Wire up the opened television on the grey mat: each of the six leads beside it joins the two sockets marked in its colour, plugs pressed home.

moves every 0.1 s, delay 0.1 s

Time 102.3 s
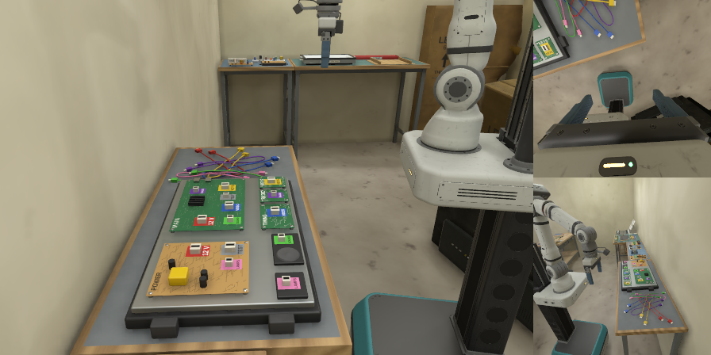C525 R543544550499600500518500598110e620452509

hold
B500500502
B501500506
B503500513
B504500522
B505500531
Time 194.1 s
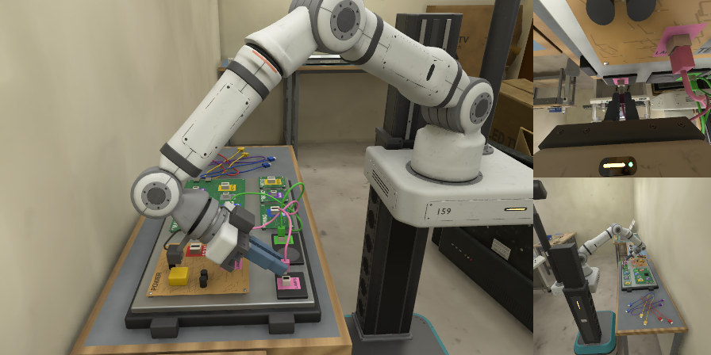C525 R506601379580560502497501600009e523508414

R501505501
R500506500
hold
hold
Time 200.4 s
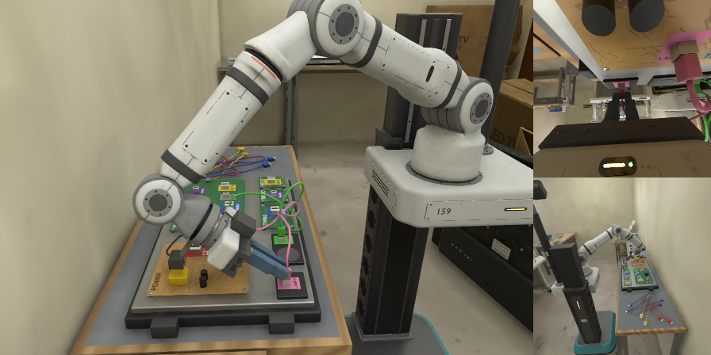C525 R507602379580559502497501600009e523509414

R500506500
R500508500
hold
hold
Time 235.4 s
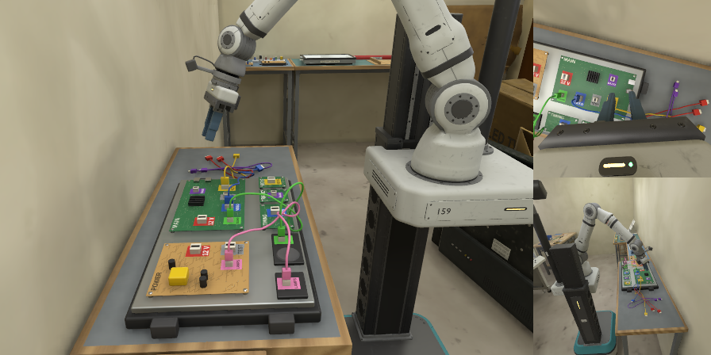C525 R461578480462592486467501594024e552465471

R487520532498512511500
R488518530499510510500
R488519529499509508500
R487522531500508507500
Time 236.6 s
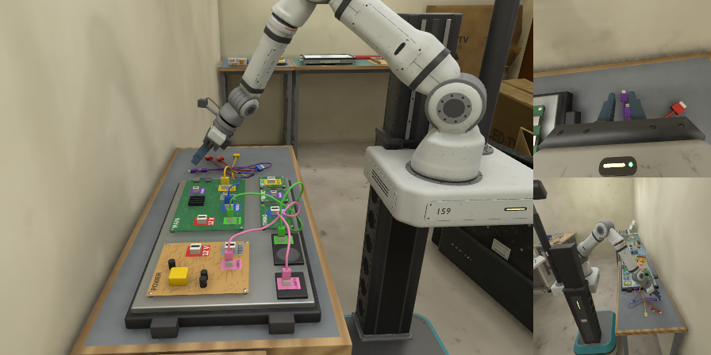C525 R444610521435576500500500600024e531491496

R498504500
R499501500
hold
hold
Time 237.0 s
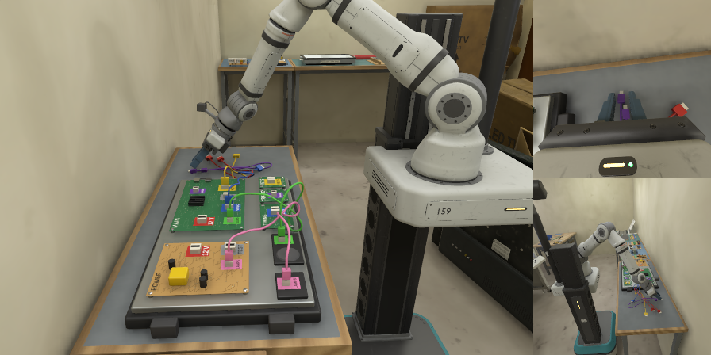C525 R443612522434576500500500600024e530493496

R500502499500501499500
R500505499500502498500
R499510498500504496500
R499512498501505495500
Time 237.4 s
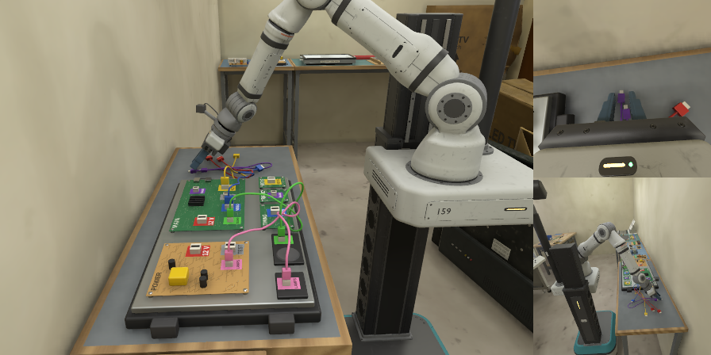C525 R443614521436577501502500600024e529493496

R499509499501504496500
R499505499500502498500
hold
hold
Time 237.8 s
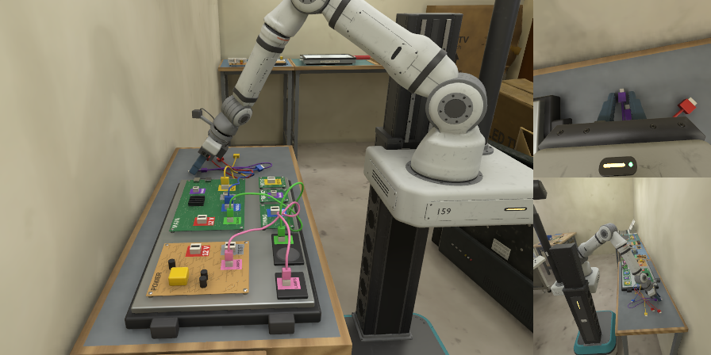C525 R442617521440580504507500600024e527495495

hold
R500500500500500500476
hold
hold
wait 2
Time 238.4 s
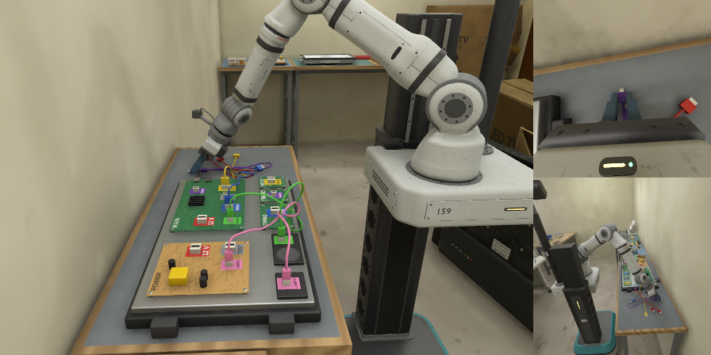C525 R442617521440580504507500600014e527495495

hold
hold
hold
R500494499
R501488498
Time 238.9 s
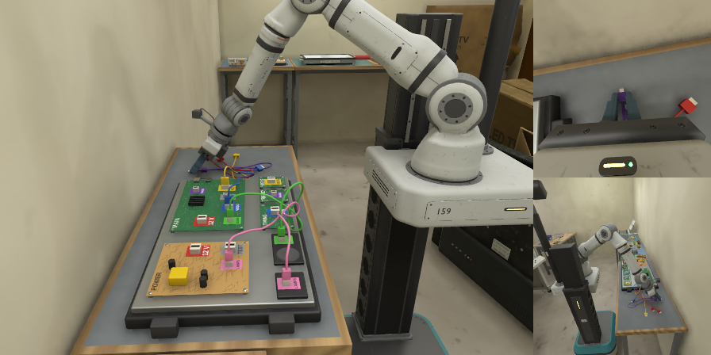C525 R442617521440580504507500600013e527496495

R502484496500499499500
R502483494500498498500
R501483492500496496500
R502485490499494494500
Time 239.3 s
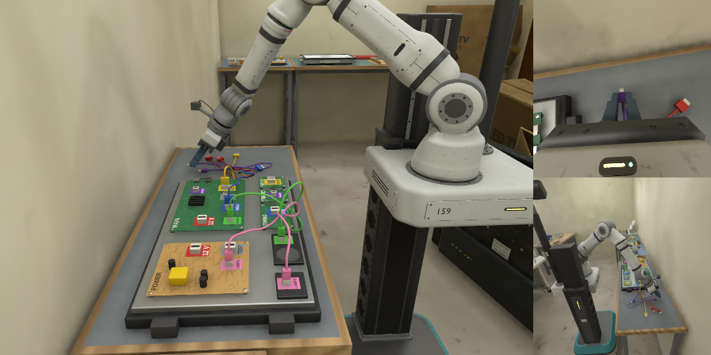C525 R443610519442581503505499600013e530491493

R502486489499492493500
R503487488500490492500
R504486485501486489500
R505485482502482485500
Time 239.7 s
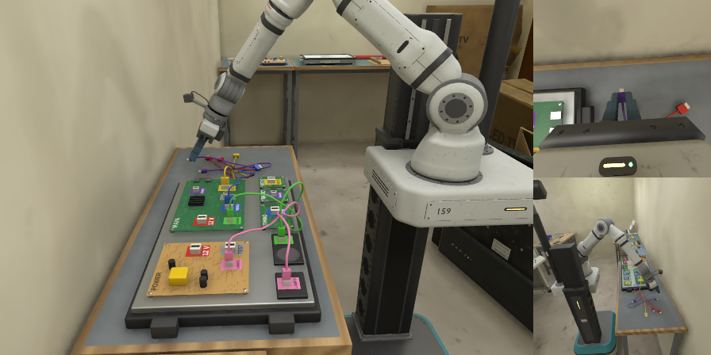C525 R444604514451587496491500600013e532487490

R506484478505478481500
R507484476507475479500
R507484474510473478500
R507486473512471478500
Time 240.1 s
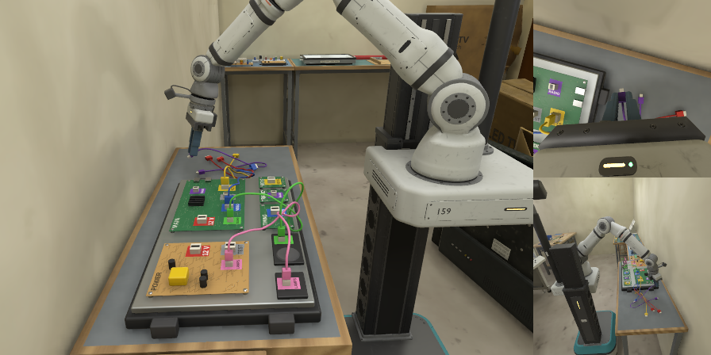C525 R447597504480598491458499591013e531486485

R507488472515470479500
R507489471517470480500
R507490471519470483500
R507491471521470485500
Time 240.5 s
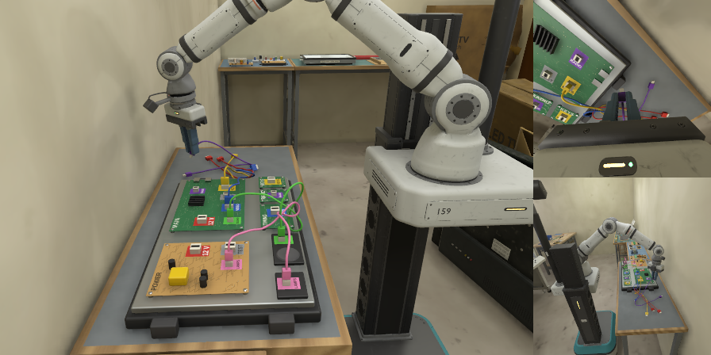C525 R450591491510599513423500563013e525489473

R508493471523470488500
R507495470523471490500
R507497471523472493500
R507501472522474496500
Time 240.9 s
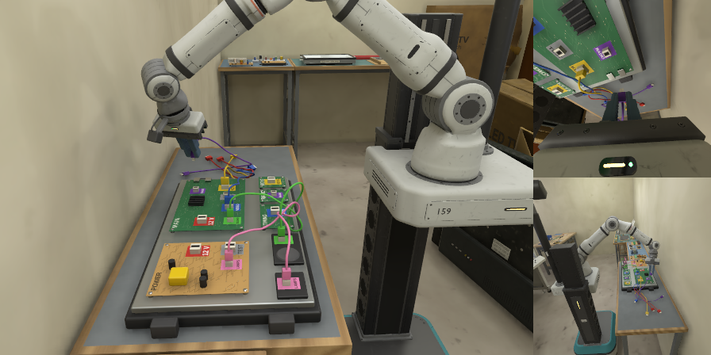C525 R453589478512585551403500523013e524489456

R507505474517480498500
R505509478511487499500
R503511487505493500500
R502511494
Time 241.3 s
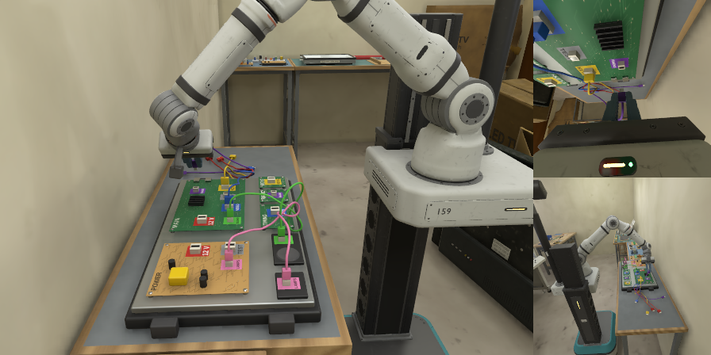C525 R455592468498571570400500497013e525489443

R501508498500500500500
hold
R500501500
hold
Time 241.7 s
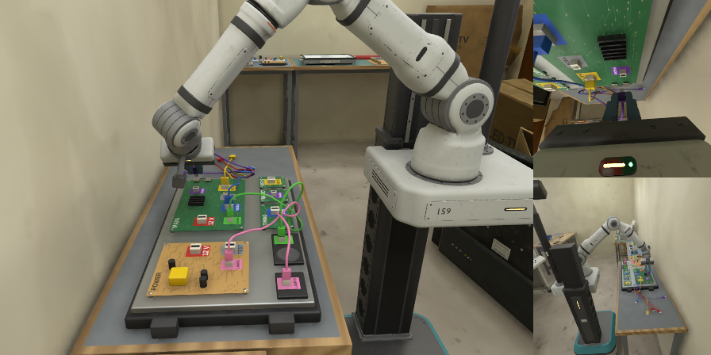C525 R456594467497571570400500496013e524491441

hold
hold
hold
hold
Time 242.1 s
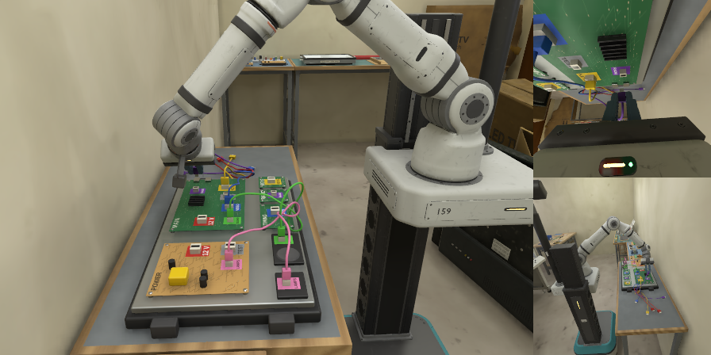C525 R456594467497571570400500496013e524491441

hold
hold
R499503500
R498506499
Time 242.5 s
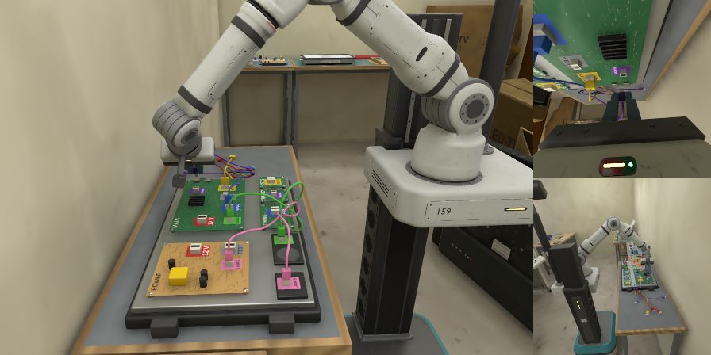C525 R456595467497571570400500496013e524490441

R498509499
R499510498
R499510499
R498510500
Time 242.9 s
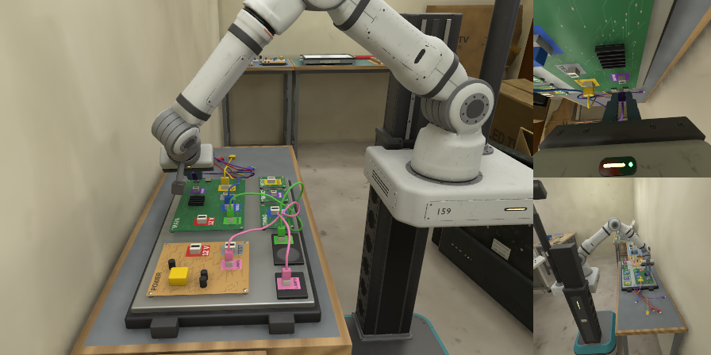C525 R455598467497571570400500496013e522493441

hold
R500502500
hold
hold
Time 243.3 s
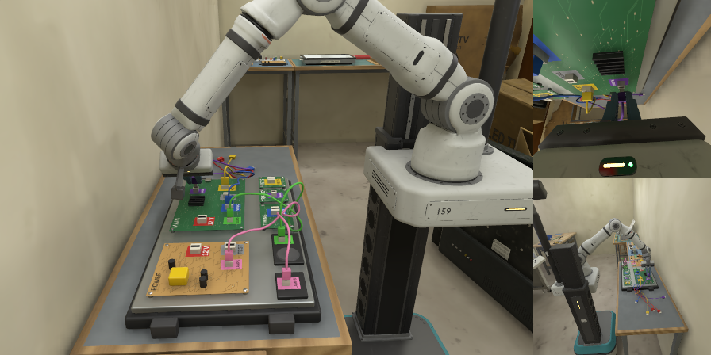C525 R455601467497571570400500496013e521495440

hold
hold
hold
hold
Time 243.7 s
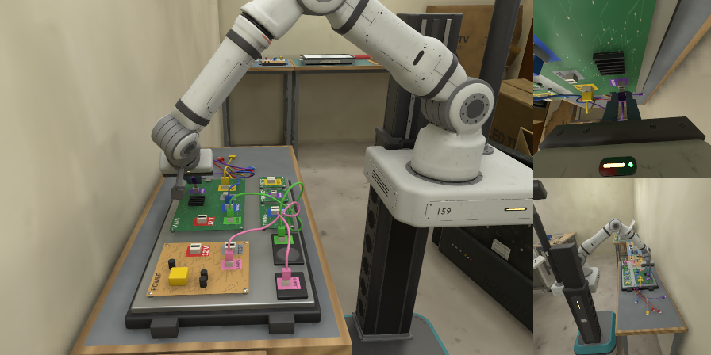C525 R455601467497571570400500496013e521495440

R500501500
R500502501
R500503501
R500504501
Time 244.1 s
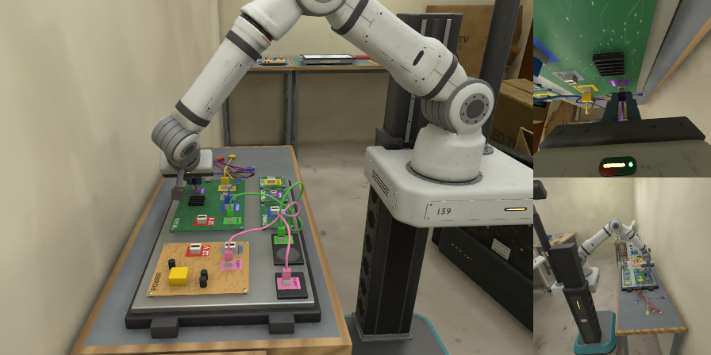C525 R454601467497571570400500496013e521495440

R500505500
R500507500
R500511500
R500513500
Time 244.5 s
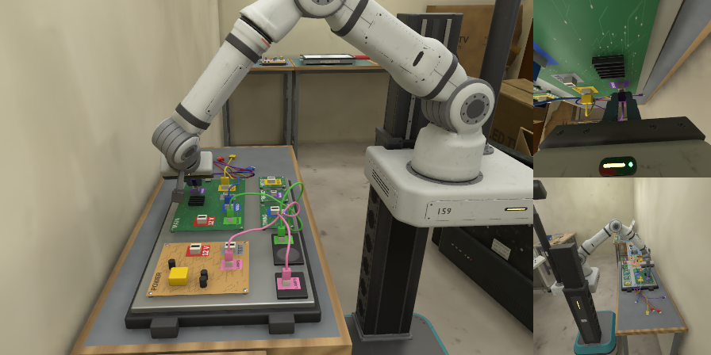C525 R454602467497570571400500496013e520496440

R500513500
hold
hold
R500506500
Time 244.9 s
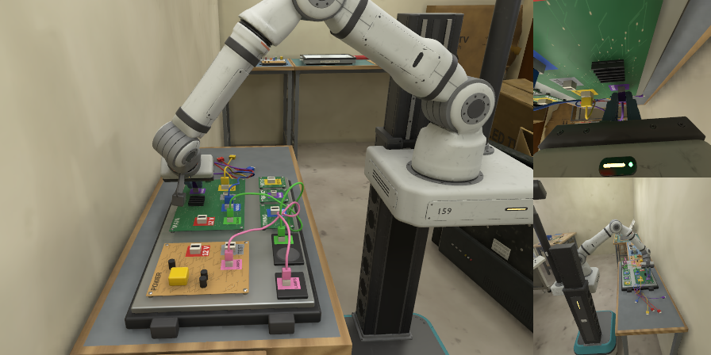C525 R454604467497570572400499496013e520497440

R500503500
R500500500
R500498500
hold
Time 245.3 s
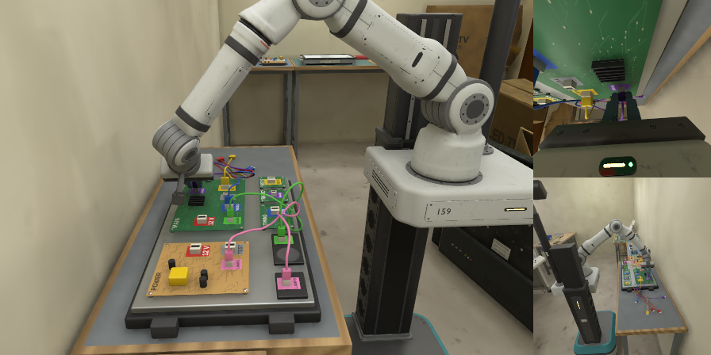C525 R454604467497571571400500496013e520497440

R500497500
hold
hold
R500497500501500500515
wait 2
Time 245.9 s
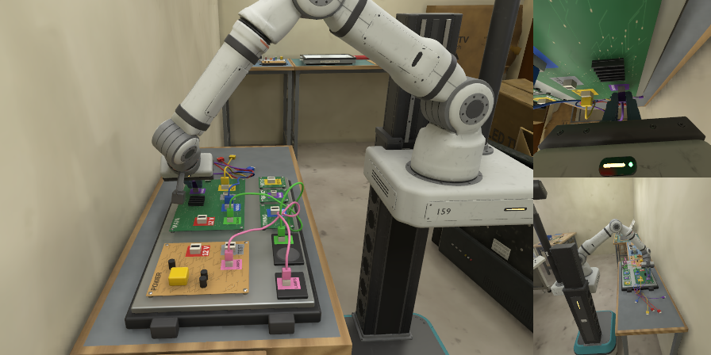C525 R454604467497571570400500496013e520496440

hold
hold
hold
R501499498
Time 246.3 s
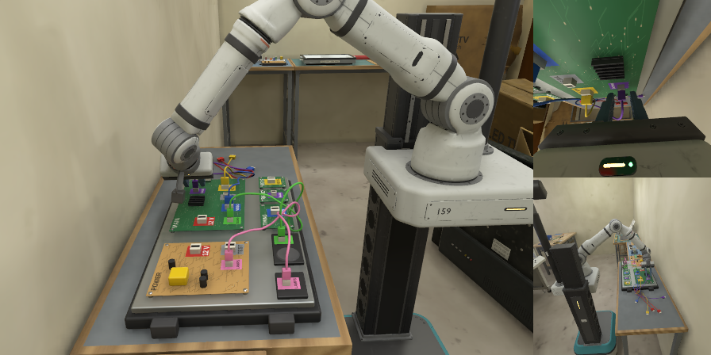C525 R454603467497571571400500496028e520496440

R501494494
R500488491
R500482490500500500503
R501473494499501500500
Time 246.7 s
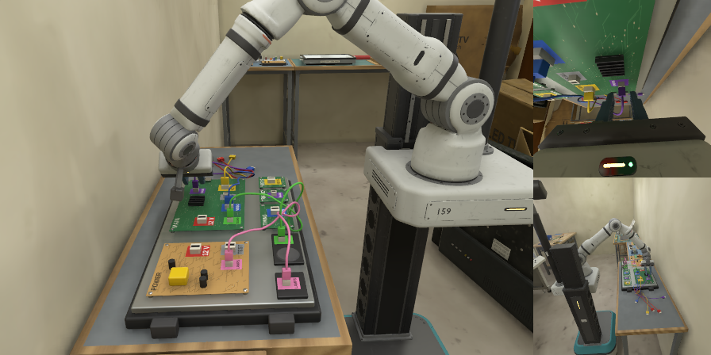C525 R455599464497571571400500496028e521495439

R502463502498504500500
R502460513494512501500
R503465523488522501500
R503473529485529503500
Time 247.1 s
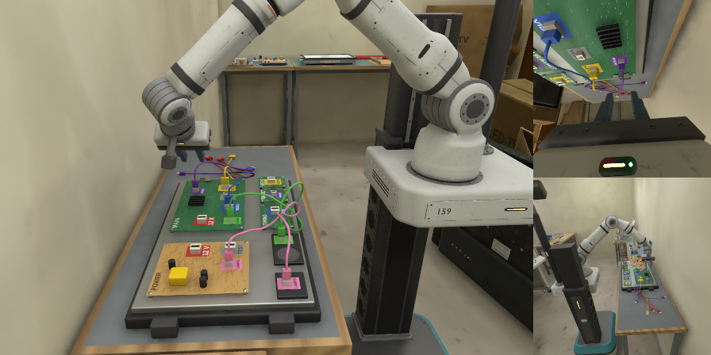C525 R456584467505575565400499509031e527487442

R503480531484533505500
R504486530483534507500
R504491530484534509500
R504494530486534511500
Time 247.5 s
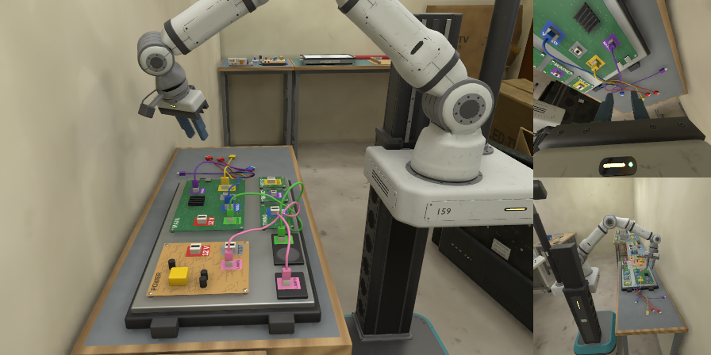C525 R457576480523590536417499555031e527485457

R503497530487534513500
R503499530489534515500
R503500530491534516500
R503502530494534517500
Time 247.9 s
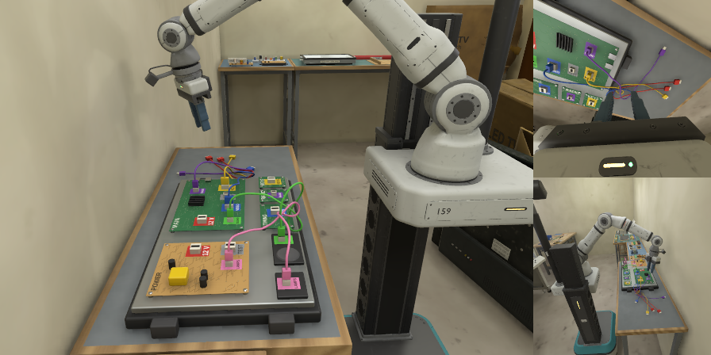C525 R458575493515599508455500589031e532481471

R503504530496534518500
R503505530498534518500
R503507531501533518500
R503509531503532518500
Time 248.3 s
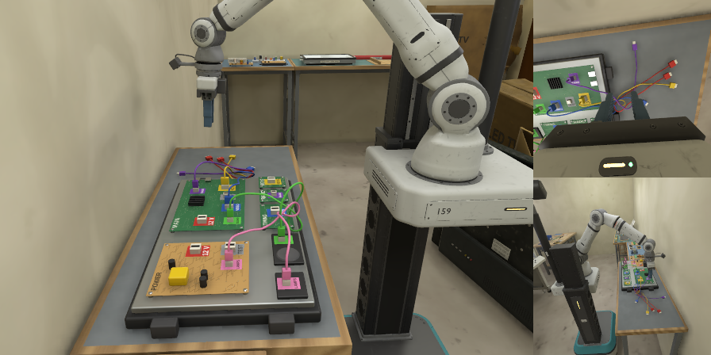C525 R459577507490599501506500600031e541474479

R503511530505532517500
R503512529506530515500
R502513527507527513500
R501512523508523511500
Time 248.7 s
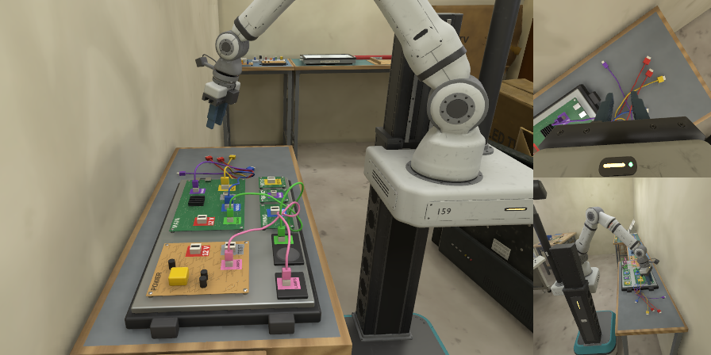C525 R461582520470594518550500586031e547471481

R501512519507520508500
R501512517506517507500
R501513518506516506500
R501515519507516506500
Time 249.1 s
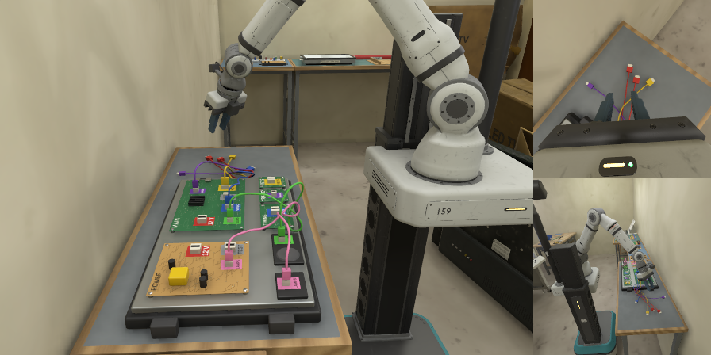C525 R461587528466587536573500569031e545473482

R501519520507516505500
R500525522507515505500
R500533525506513504500
R500536522504509503500
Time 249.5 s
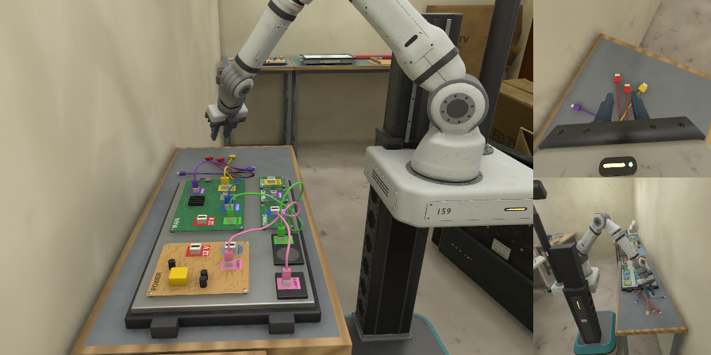C525 R462597537470581551586500551031e538479484

R499532515
R499524508
R500516504501500500500
R500510502
